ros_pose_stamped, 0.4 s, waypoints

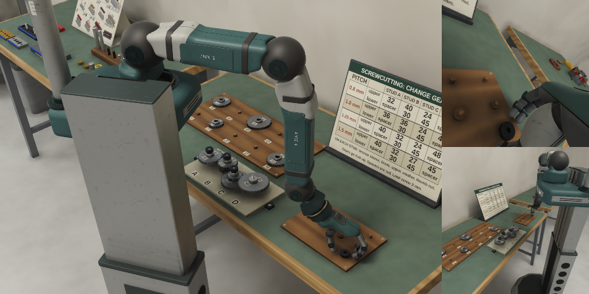R 84 -487 23, 0 -2 -100, 2 -100 2, 40, tips 15 19 124, 23 75 125, 6 75 125. Base. Camera -1077 -696 1173, 75 35 -56, 36 -93 -9
pose: {position: {x: 0.0844, y: -0.4870, z: 0.0231}, orientation: {x: 1.000, y: 0.011, z: -0.001, w: 0.009}}
gripper: {position: 0.0402}
thumb: {thumb_x: 0.0151, thumb_y: 0.0194, thumb_z: 0.1238}
index: {index_x: 0.0235, index_y: 0.0746, index_z: 0.1250}
middle: {middle_x: 0.0061, middle_y: 0.0745, middle_z: 0.1250}
base: {forward: 0.0000, left: 0.0000, turn_left: 0.000}

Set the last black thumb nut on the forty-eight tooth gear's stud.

pose: {position: {x: 0.0844, y: -0.4871, z: 0.0150}, orientation: {x: 1.000, y: 0.010, z: -0.001, w: 0.010}}
gripper: {position: 0.0387}
thumb: {thumb_x: 0.0152, thumb_y: 0.0212, thumb_z: 0.1238}
index: {index_x: 0.0235, index_y: 0.0727, index_z: 0.1250}
middle: {middle_x: 0.0061, middle_y: 0.0721, middle_z: 0.1250}
base: {forward: -0.0002, left: 0.0000, turn_left: 0.000}
